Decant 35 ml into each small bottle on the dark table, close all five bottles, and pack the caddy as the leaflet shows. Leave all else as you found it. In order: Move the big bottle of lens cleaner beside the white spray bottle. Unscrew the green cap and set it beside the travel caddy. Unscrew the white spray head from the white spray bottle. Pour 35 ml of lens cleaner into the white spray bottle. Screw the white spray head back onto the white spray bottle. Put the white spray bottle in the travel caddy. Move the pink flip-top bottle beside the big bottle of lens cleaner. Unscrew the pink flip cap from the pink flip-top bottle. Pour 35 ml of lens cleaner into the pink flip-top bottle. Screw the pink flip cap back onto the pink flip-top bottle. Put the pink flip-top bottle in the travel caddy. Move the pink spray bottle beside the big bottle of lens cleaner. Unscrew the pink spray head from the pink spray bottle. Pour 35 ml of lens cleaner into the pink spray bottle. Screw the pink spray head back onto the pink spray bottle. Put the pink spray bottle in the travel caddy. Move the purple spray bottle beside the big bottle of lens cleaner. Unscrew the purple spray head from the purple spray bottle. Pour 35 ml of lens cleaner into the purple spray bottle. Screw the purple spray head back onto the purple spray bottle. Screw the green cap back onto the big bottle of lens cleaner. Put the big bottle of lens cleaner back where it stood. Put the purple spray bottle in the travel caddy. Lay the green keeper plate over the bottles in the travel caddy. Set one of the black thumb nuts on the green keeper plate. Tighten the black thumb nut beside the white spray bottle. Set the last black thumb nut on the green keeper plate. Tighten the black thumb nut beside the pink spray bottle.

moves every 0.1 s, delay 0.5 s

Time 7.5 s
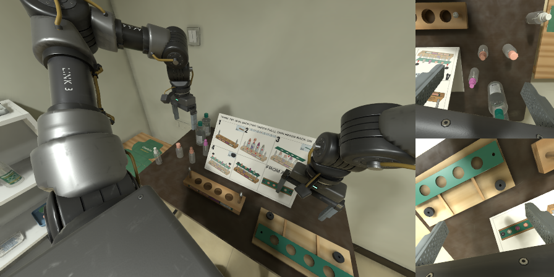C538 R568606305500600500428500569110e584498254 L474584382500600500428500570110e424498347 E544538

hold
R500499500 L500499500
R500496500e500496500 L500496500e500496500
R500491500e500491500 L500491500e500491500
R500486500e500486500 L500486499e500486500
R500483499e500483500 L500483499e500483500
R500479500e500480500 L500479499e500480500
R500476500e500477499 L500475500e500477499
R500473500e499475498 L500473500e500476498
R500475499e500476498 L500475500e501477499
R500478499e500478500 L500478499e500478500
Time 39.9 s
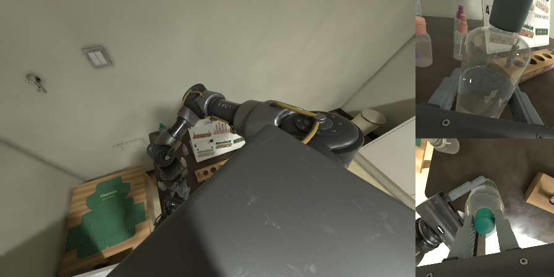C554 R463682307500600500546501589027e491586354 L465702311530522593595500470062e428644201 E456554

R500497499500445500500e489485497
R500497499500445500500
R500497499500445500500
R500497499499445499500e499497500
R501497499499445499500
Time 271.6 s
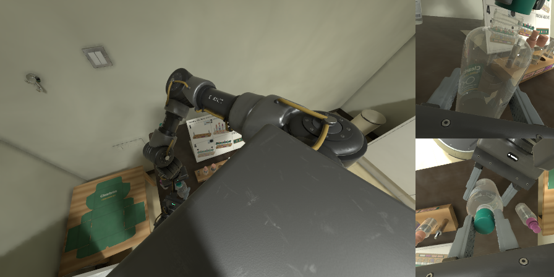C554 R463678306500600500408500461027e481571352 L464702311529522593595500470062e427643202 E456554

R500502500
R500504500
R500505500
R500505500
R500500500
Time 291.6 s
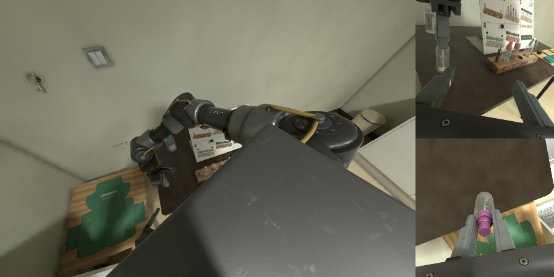C554 R439688316500600500518500402022e482589345 L453681276529522593595500470083e406632165 E456554

R549475516
R551480517
R552485518
R554491519
R554496518
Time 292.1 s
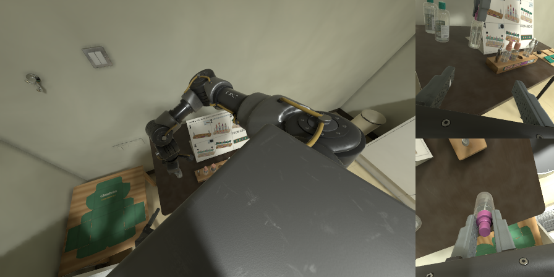C554 R461671324499600500518500402022e498578362 L453681276529522593595500470083e406632165 E456554

R554501517e560494509
R554504518
R552506518
R548507516
R539505513
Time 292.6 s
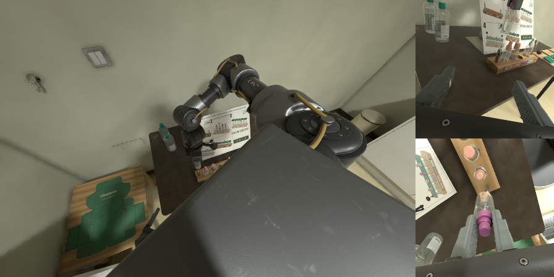C554 R488663333500600500518500402022e523571373 L453681276529522593595500470083e406632165 E456554

R528503509
R514502505
R504501502
hold
hold
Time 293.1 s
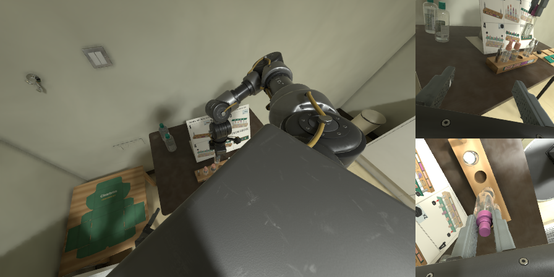C554 R515666342500600500518500402022e560569373 L453681276529522593595500470083e405632165 E456554

hold
R500509499
R500520499
R500532499
R500539500e494520497
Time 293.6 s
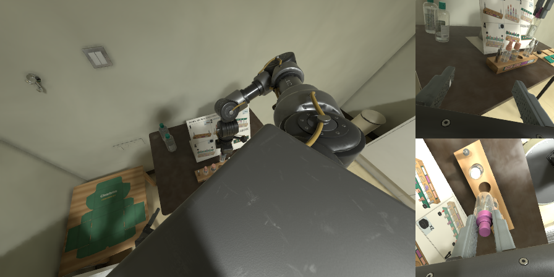C554 R520667344500600500518500402022e566568372 L453681276529522593595500470083e406632165 E456554

R500539500
R500535500
R500525499
R500517499
R500511500
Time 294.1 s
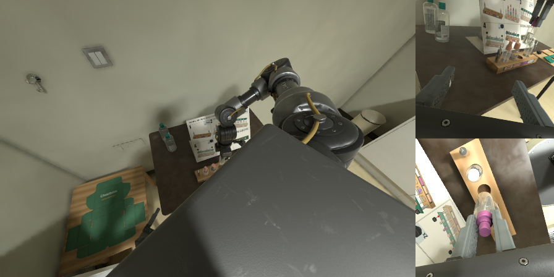C554 R520678344501600500518499402022e563575371 L453681276529522593595500470083e406632165 E456554

R500509500
R500505500
hold
hold
hold
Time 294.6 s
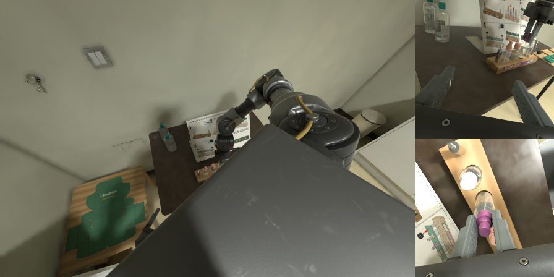C554 R519691344500600500518500402022e561582370 L453681276529522593595500470083e406632165 E456554

R500507500
R500513500500500500516
R500511499
hold
R500500500
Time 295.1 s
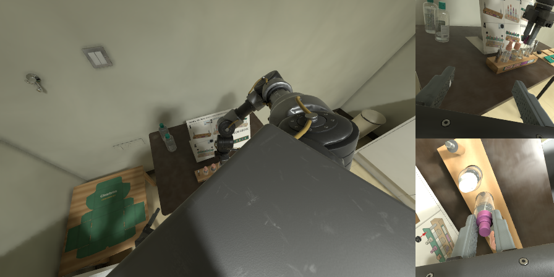C554 R519692344500600500518500402022e561583369 L453681276529522593595500470083e406632165 E456554

R500497500
R500487500
R501476501500500500534
R504468501e509479505
R509468501500499500500e513476505
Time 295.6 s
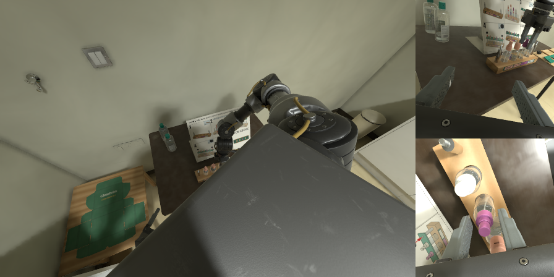C554 R519696343500600500518500402038e560586369 L453681276529522593595500470083e406632165 E456554

R521480503500498500500e525482499
R535495506500498500500
R547507508500498500500
R554512509500497500500
R555513510500497500500
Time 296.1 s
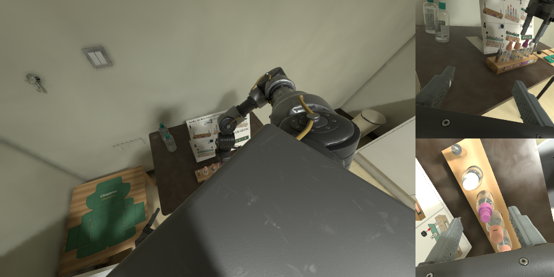C554 R521686344500600500518500402072e563580370 L453681276529522593595500470083e406632165 E456554

R555512510500497500500
R554512509500497500500
R556512509500497500500
R556513509500497500500
R555513510500497500500
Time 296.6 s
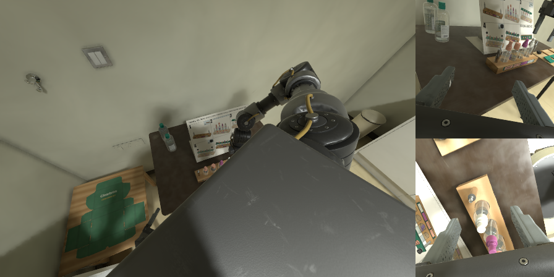C554 R541686347500600500522500402072e581573365 L453681276529522593595500470083e405632165 E456554

R555512510500497500500
R555512510
R553512509501498500500
R550511508501497500500
R540508507500497501500
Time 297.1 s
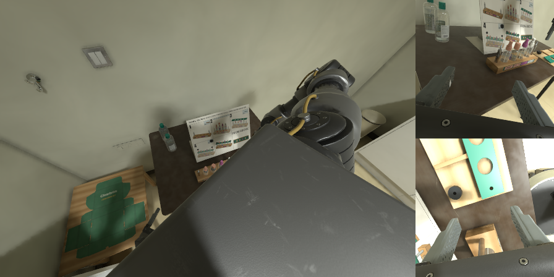C554 R573693353500600499528499404072e600567355 L453681276529522593595500470083e405632165 E456554

R528506505
R514503502
R505501500
hold
hold
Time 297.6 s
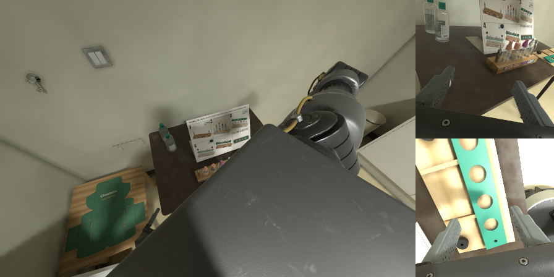C554 R597699357500600500532500405072e604566352 L453681276529522593595500470083e406632165 E456554

R497512501500500499491
R496524502
R496531502
R499530501
R499524500
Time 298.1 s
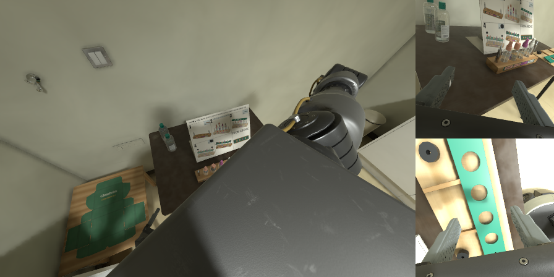C554 R603700358500600500533500406072e604567352 L453681276529522593595500470083e406632165 E456554

R500515499501500500500
R500507499
hold
hold
R500499500500500500481
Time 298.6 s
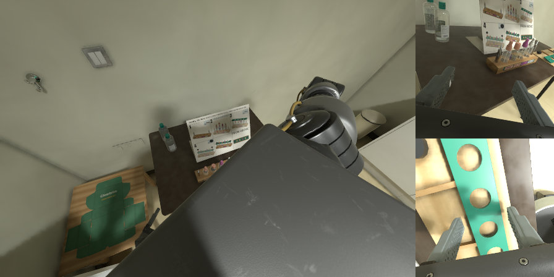C554 R602713358500600499533499406063e598578353 L453681276529522593595500470083e406632164 E456554

hold
R500500500
hold
hold
hold
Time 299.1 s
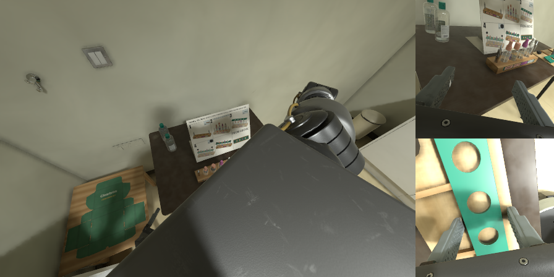C554 R601715358500600500533500405063e596583353 L453681276529522593595500470083e406632165 E456554

R499488500
R497476499
R488469493
R475470485500499500500
R463474479
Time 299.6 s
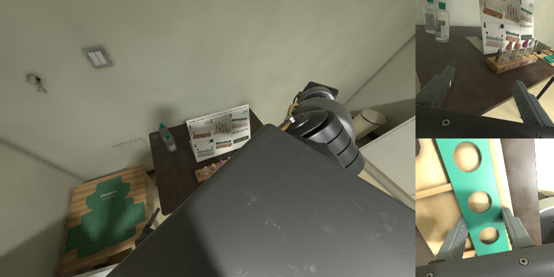C554 R601715358500600500533500405049e596583354 L453681276529522593595500470083e406632165 E456554

R456478476
R454481474
R453481474
R453481473499499500500
R452480474
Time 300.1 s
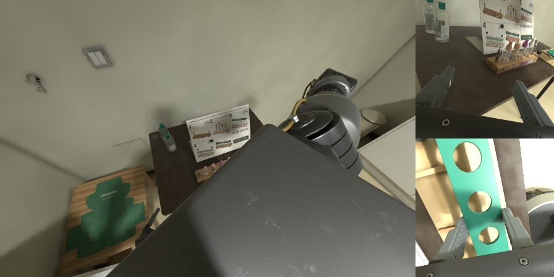C554 R592702353500600501533501406049e602570353 L453681276529522593595500470083e406632165 E456554

R453481474
R453481474
R453482474
R452482476
R449484480500499500500
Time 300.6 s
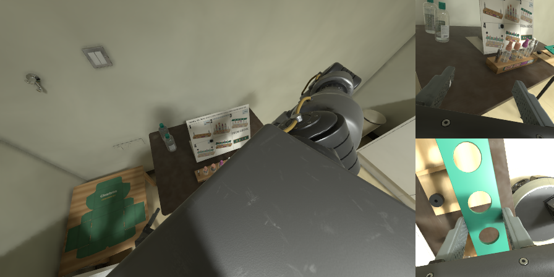C554 R568691340500600500534500406049e601569355 L453681276529522593595500470083e406632165 E456554

R447488489
R447495503e438517521
R449502515e443509517
R454508526
R462512531500499500500
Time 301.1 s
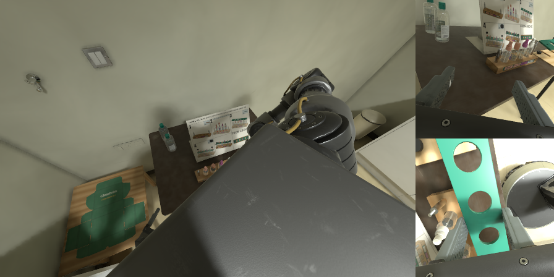C554 R543682327500600500535500406049e586578362 L453681276529522593595500470083e405632165 E456554

R473511529
R482508522
R491504511
R496501504
hold
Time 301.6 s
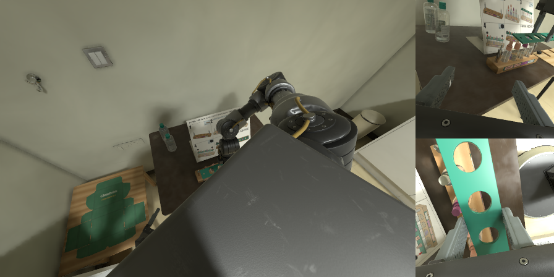C554 R519684335501600500536500407049e562584369 L453681276529522593595500470083e406632165 E456554

hold
R501504499494500497500
R501507499488500495500
R500510499486500495500
R500511499488500496500
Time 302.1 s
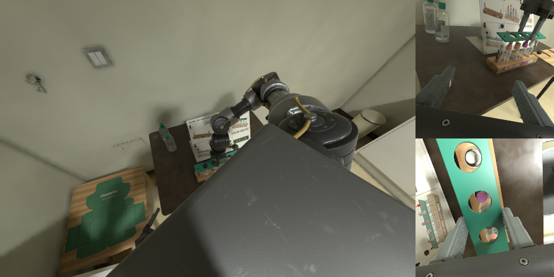C554 R513686342500600500536500407049e559584370 L453681276529522593595500470083e406632165 E456554

R500511499493500497500
R500509500
R500508499
R501506500
R500504500
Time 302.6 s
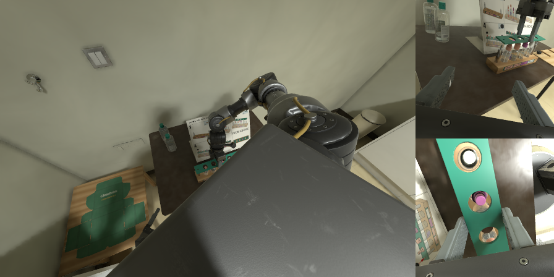C554 R514690341507598483535482408049e556586369 L453681276529522593595500470083e406632165 E456554

hold
hold
hold
R500501500
R500502500
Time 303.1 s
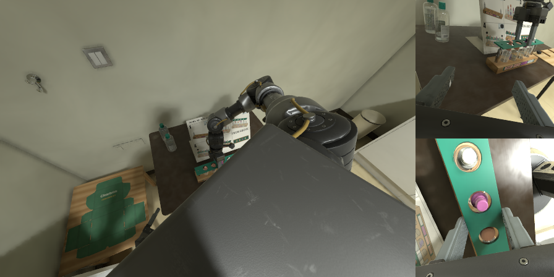C554 R514694341508598481535479409049e554588369 L453681276529522593595500470083e406632165 E456554

R500504500
R500505500
R500505500
R500504500
R499504500
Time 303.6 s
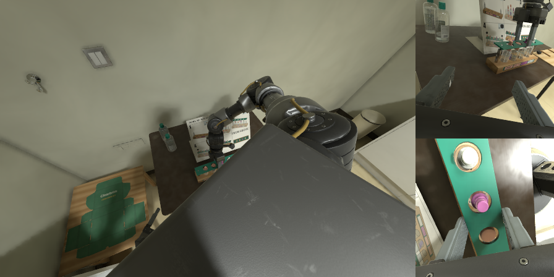C554 R514694341508598481535479409049e554588369 L453681276529522593595500470083e406632165 E456554

R499504500
R500503500
hold
hold
R500502500499500500517
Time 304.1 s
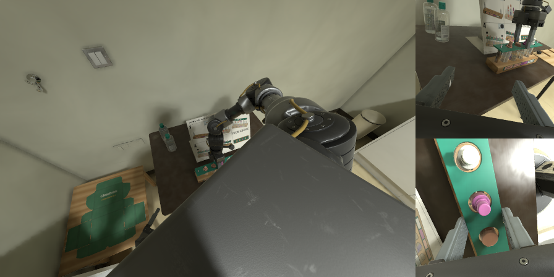C554 R514697341508598481535479409049e553590368 L453681276529522593595500470083e406632165 E456554

hold
hold
R500500500
R500496501501500500500e499495503
R499491502503500501500
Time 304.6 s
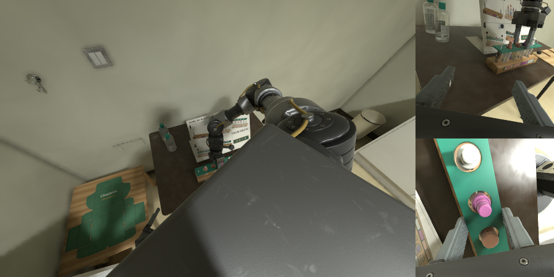C554 R514697341508598481535479409049e553590368 L453681276529522593595500470083e406632165 E456554

R498487504506500502500
R498487505509500504500
R498488505511500505500
R498490504511500504500
R499487504508500503500
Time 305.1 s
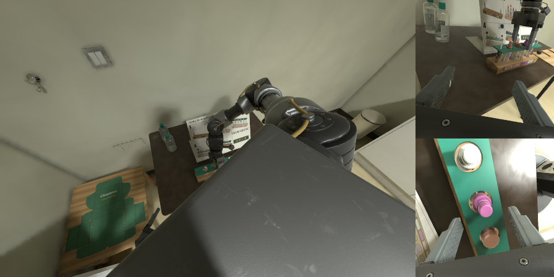C554 R513696341508598481535480409066e553589368 L453681276529522593595500470083e406632165 E456554

R500480503504500502500
R506476503502500501481
R516479506
R530487511
R543497516
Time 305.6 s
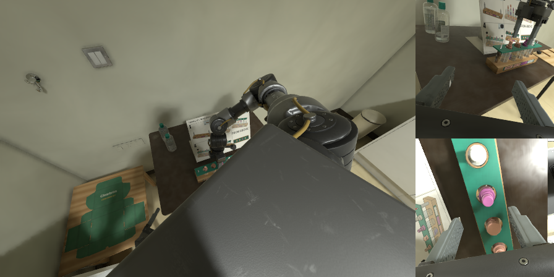C554 R512689344501600498536498407066e557585369 L453681276529522593595500470083e405632165 E456554

R550504519
R553507520e545482486
R552509520
R550513520500500500500
R549517519
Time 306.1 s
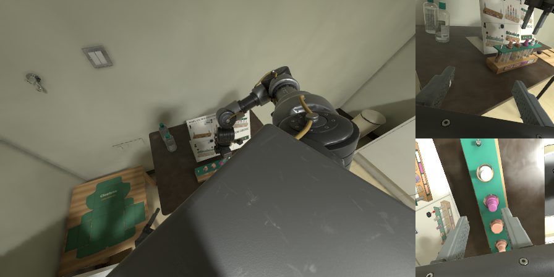C554 R521681347500600500536500407047e567579370 L453681276529522593595500470083e406632165 E456554

R547521519
R546526518
R541528516
R534527513
R525522510
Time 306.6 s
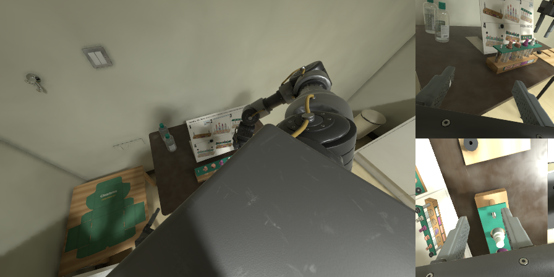C554 R550687359500600500536500407047e591571361 L453681276529522593595500470083e406632165 E456554

R515514506
hold
hold
hold
R500500500
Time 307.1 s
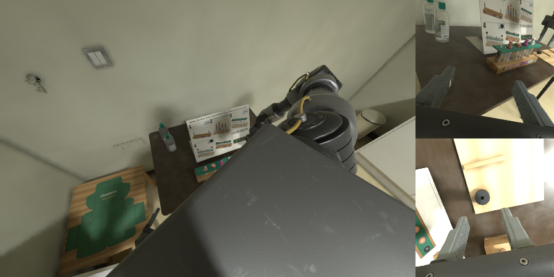C554 R568700366500600500536500407047e594573358 L453681276529522593595500470083e405632165 E456554

R499504500
R498512499
R497519499
R497523500
R498522500e485517503
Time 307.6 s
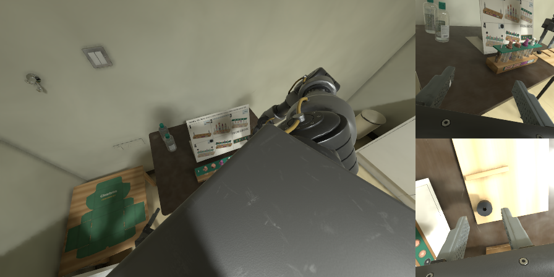C554 R571702367500600500536500407047e594575358 L453681276529522593595500470083e406632165 E456554

R499517500
R499510500
hold
R500501500
R500500500500500500470
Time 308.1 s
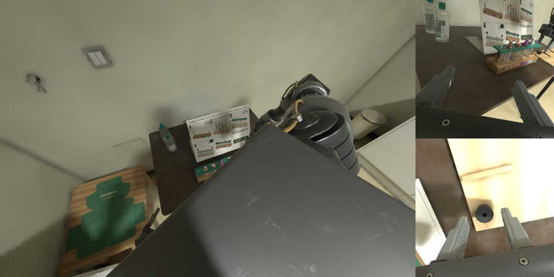C554 R570711367500600500536500407047e588582359 L453681276529522593595500470083e406632165 E456554

hold
hold
hold
hold
hold
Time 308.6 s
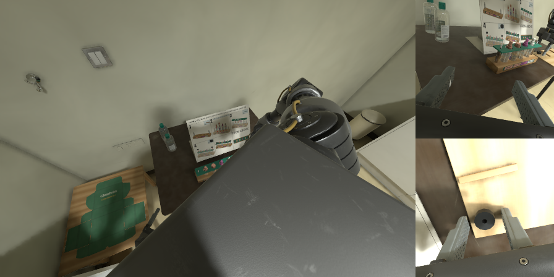C554 R570714367500600500536500407047e587584359 L453681276529522593595500470083e406632165 E456554

hold
hold
R500489500500491500500
R499478499500480500500
R496472497500467500500
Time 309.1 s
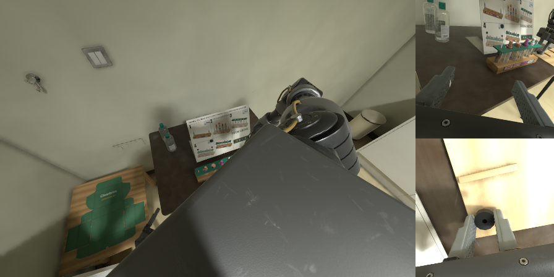C554 R570714367500600500536500407026e587584359 L453681276529522593595500470083e406632165 E456554

R492473495500458500500
R488478494500453500500
R486483493499451500500
R485486493499452500500
R486486493500452500500e497491504
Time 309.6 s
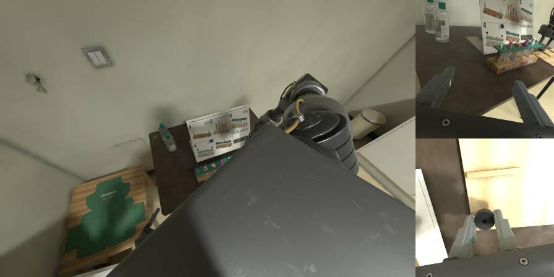C554 R569707366500600500559500419026e590578360 L453681276529522593595500470083e406632165 E456554

R486486492500451500500
R485486492500451500500
R485487492500451500500
R485487493500451500500
R486486493500451500500
